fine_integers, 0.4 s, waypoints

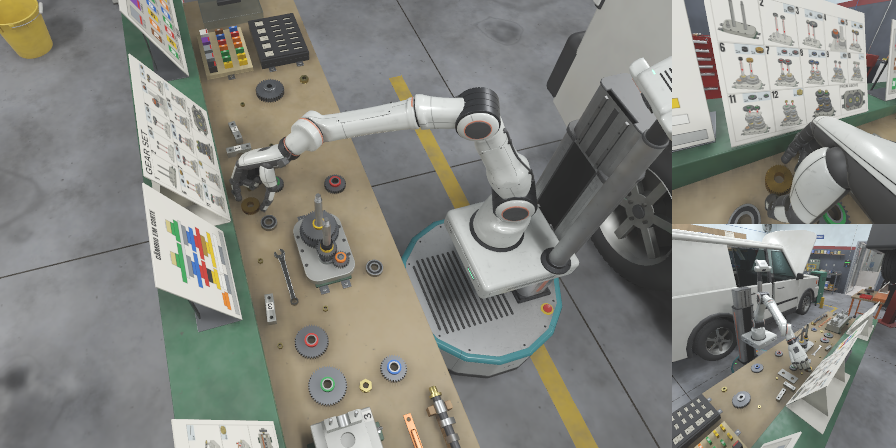R 781 -211 851, 31 35 -89, 74 -67 -1, 37, tips 21 26 176, 22 107 178, 9 62 105, -14 57 94, -30 55 85. Base. Camera 790 641 2060, -15 -50 -85, -96 28 1
78103,-21079,85053,-26221,-11682,-6422,3740,2143,2563,17631,2172,10673,17819,901,6195,10536,-1422,5682,9406,-3020,5532,8453,0,0,0

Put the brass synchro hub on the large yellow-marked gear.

78282,-21127,83904,-26286,-11669,-6517,3673,2117,2725,17632,2120,10524,17818,878,6135,10465,-1429,5680,9413,-3053,5533,8463,0,12,0
